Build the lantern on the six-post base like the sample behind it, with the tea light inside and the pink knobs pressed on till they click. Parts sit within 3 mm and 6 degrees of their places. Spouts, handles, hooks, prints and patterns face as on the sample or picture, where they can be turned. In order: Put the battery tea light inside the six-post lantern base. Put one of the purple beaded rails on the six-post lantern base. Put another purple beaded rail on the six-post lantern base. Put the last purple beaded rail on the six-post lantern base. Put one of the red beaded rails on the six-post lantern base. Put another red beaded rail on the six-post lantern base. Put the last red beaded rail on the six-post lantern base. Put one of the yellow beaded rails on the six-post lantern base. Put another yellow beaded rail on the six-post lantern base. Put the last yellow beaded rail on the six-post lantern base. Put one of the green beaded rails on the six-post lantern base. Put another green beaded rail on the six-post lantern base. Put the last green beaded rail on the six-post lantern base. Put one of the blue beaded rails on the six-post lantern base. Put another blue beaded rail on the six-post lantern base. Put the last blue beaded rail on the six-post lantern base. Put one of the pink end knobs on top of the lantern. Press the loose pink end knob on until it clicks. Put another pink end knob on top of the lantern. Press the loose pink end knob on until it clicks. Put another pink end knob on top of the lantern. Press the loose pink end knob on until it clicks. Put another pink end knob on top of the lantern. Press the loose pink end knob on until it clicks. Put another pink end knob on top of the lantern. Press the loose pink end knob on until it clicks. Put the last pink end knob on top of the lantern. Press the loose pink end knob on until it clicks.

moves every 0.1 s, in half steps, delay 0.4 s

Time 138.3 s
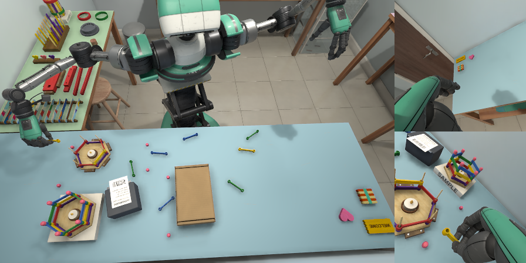C561 R340696346501600503525503403000t517542624i521557623m503553623r488551619l472566610e370659440 L624626416501600500462500593096t515512623i521394624m504394625r487393622l472396602e610644491

B507550500
B506540500
B504525500
hold
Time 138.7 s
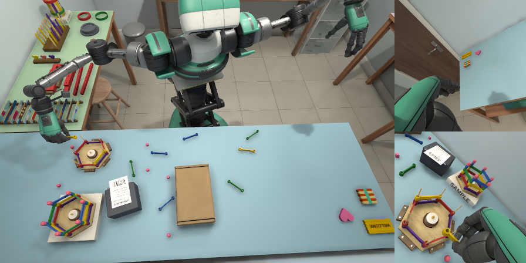C561 R361695351501600503525503403000t517542624i521557623m503553623r488551619l472566610e389659445 L645626422500600500462500593096t515512623i521394624m504394625r487393622l472396602e629644496

hold
hold
hold
hold
